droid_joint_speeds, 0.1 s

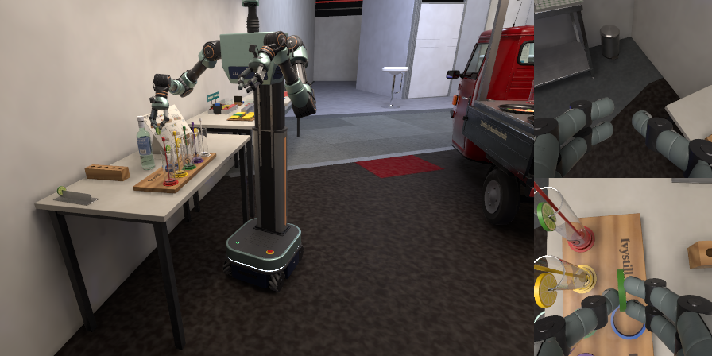R joints -7 52 126 48 -81 103, 458 -339 1068, 41 11 -91, 25 -97 0, 2, tips 0 -10 145, 12 8 147, -12 9 146. L joints 31 23 126 33 -102 98, 583 260 1297, 75 -18 -64, -23 -97 0, 16, tips 0 17 145, 12 -16 147, -12 -16 147. Torso joints 867. Base. Camera 1619 897 1430, -82 -44 -38, -46 89 -2

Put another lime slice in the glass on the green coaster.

[0.03, -0.07, 0.00, -0.04, -0.06, -0.03, 1.00, 0.000, 0.000, 0.000, 0.000, 0.000, 0.000, 0.000, 0.000, 0.000, -0.01, 0.04, -0.02, 0.03, 0.03, 0.01, 0.88, 0.000, 0.000, 0.000, 0.000, 0.000, 0.000, 0.000, 0.000, 0.000, 0.000, -0.242, -0.006, 0.00]
